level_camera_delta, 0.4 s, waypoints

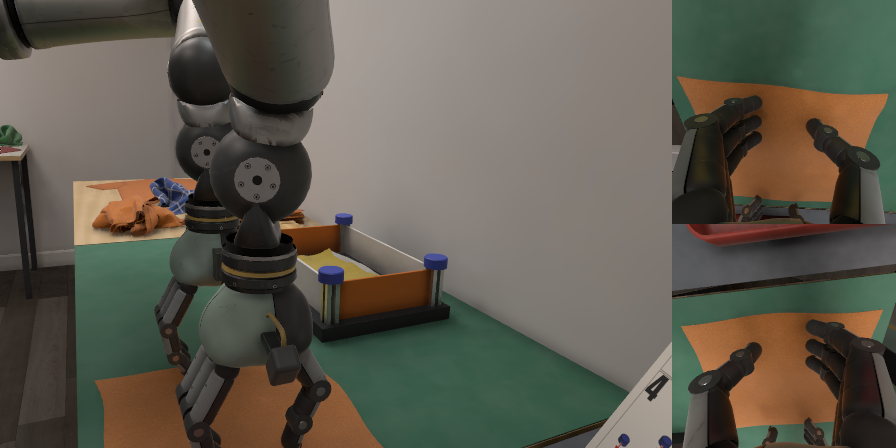R -60 291 399, -2 100 0, -91 -2 -41, 48, tips 0 -34 145, 23 32 147, 0 32 147, -23 32 147. L -136 292 571, -1 100 -1, 91 2 41, 49, tips 0 34 145, 23 -32 147, 0 -32 147, -23 -32 147. Base. Camera 330, 1 23 97, 100 -4 0

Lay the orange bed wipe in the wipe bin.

R500519500500500500501t500500499i500500500m500500500r500500500 L500518500500500500499t500499499i500500500m500500500r500500500 B500501500
